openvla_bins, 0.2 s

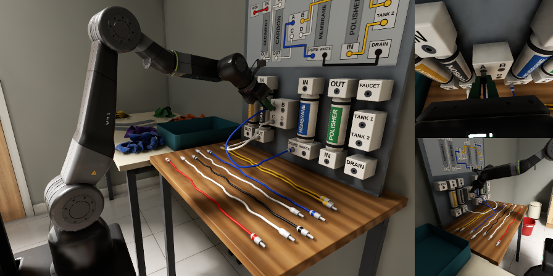R 231 -118 889, 66 51 55, 50 24 -83, 12. Base. Camera 1171, -1 -96 -29

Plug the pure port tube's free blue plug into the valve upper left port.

133 128 131 129 129 126 1 128 128 128
